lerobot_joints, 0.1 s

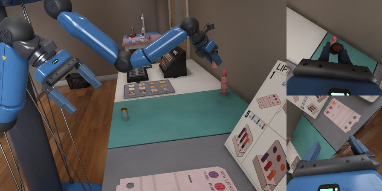R joints -19 22 128 10 -112 -158, 537 -21 247, 51 35 -79, 15 -94 -31, 94. L joints 35 38 82 -20 -86 -152, 577 661 177, 23 58 -78, 93 -38 0, 29. Torso joints 645. Base. Camera 1041 -316 447, -65 67 -36, 74 66 -11
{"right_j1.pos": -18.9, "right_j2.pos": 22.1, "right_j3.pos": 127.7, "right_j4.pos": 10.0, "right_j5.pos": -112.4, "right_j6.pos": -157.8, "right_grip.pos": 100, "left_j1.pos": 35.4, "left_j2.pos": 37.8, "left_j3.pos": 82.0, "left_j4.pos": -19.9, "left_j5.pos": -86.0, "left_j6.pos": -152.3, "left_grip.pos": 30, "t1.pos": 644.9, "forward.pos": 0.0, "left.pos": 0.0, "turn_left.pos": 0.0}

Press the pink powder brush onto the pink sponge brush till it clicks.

{"right_j1.pos": -18.9, "right_j2.pos": 22.1, "right_j3.pos": 127.7, "right_j4.pos": 10.0, "right_j5.pos": -112.4, "right_j6.pos": -157.8, "right_grip.pos": 100, "left_j1.pos": 36.9, "left_j2.pos": 41.6, "left_j3.pos": 74.8, "left_j4.pos": -19.1, "left_j5.pos": -82.4, "left_j6.pos": -152.4, "left_grip.pos": 0, "t1.pos": 645.0, "forward.pos": -0.1, "left.pos": -0.1, "turn_left.pos": 0.0}
